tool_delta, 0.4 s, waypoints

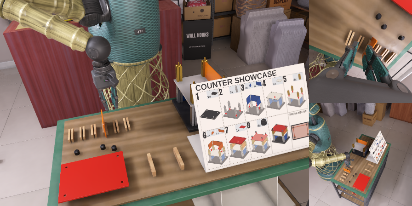R -220 566 855, 1 100 1, -92 1 -39, 24. Camera 1491, -4 56 83, 100 8 0

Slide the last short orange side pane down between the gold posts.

R483541532499500518501
